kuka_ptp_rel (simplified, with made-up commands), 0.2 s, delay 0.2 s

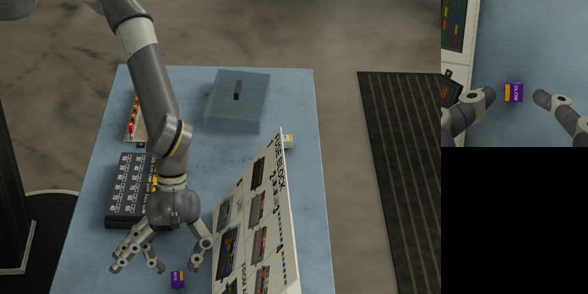R joints 33 91 -51 46 39 50 99, 513 -662 925, 1 -35 -94, -100 -3 0, 45, tips 0 -36 176, 30 125 157, 0 33 178, -30 124 157. Torso joints 995. Camera 574 -1607 2027, 3 77 -64, 100 -4 0

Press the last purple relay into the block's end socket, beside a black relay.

PTP_REL {A1 0.09, A2 0.09, A3 -0.04, A4 -0.21, A5 -0.04, A6 0.10, A7 0.04}
GRIP(46.1)
